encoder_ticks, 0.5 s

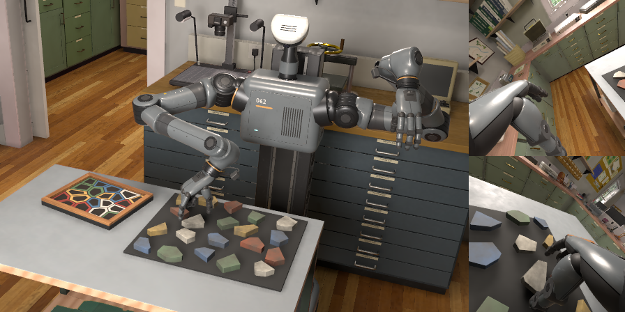R joints 59 62 -62 120 -135 104 -68, 477 -170 51, 1 0 -100, 67 -74 1, 57, tips 17 -4 123, 28 96 125, 6 44 75, -13 40 67. L joints -13 84 64 134 91 -108 48, 370 401 384, 0 0 -100, -96 -29 0, 96, tips 17 13 122, 29 -106 123, 6 -107 125, -18 -107 121. Torso joints 606. Base. Camera 1947 373 990, -87 -25 -42, -30 95 6
2718,2751,1340,3409,516,3233,1279,57,17,-4,123,28,96,125,6,44,75,-13,40,67,1896,2999,2773,3572,3085,819,2599,96,17,13,122,29,-106,123,6,-107,125,-18,-107,121,606,0,0,2048

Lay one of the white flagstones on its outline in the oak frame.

2709,2739,1321,3392,490,3219,1282,47,17,2,123,28,90,125,6,44,75,-13,40,66,1896,2998,2773,3572,3084,819,2599,96,17,13,122,29,-106,123,6,-107,125,-18,-107,121,606,0,0,2048
